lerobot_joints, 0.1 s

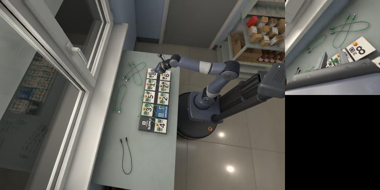R joints 13 10 86 17 43 3, 570 -73 969, 69 4 -73, -28 -90 -32, 38. Torso joints 277. Base. Camera 555 520 1935, 5 -38 -93, -99 -13 -1
{"j1.pos": 13.1, "j2.pos": 10.1, "j3.pos": 85.7, "j4.pos": 16.9, "j5.pos": 43.2, "j6.pos": 2.9, "grip.pos": 34, "t1.pos": 276.6, "forward.pos": 0.0, "left.pos": 0.0, "turn_left.pos": 0.0}

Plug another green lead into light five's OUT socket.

{"j1.pos": 9.3, "j2.pos": 15.4, "j3.pos": 77.8, "j4.pos": 14.9, "j5.pos": 50.2, "j6.pos": 21.4, "grip.pos": 34, "t1.pos": 276.6, "forward.pos": -0.1, "left.pos": 0.2, "turn_left.pos": 0.0}
